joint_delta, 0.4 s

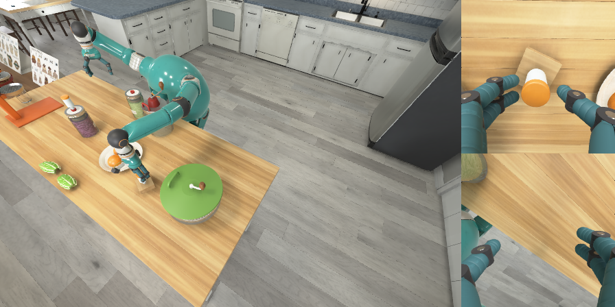R joints 144 98 -75 123 131 -109 109, 323 -273 229, 0 0 -100, 71 -71 0, 95, tips 0 -57 146, 12 55 146, -12 55 146. L joints 123 66 -94 47 -72 95 -83, 635 400 100, 0 0 -100, 0 -100 0, 47, tips 0 33 145, 12 -31 147, -12 -32 146. Torso joints 402. Base. Camera 821 987 854, -55 -33 -77, -56 83 5

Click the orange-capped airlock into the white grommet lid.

Rt500500500i500501500 L495502501505500494502491t500495500i500505500m500505500 B500500500
